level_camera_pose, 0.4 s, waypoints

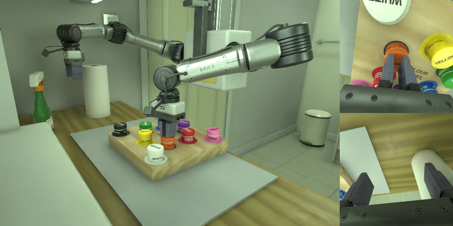R -422 129 990, 0 100 0, -59 0 81, 94. L -4 265 657, 0 100 0, -76 0 65, 13. Base. Camera 366, 0 29 96, 100 -1 0
R395532497500600500441500581094 L499566414500600500424500565013 B500500500

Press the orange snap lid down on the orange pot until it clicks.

R395532498500600500441500581094 L499564414500600500424500565013 B499500500
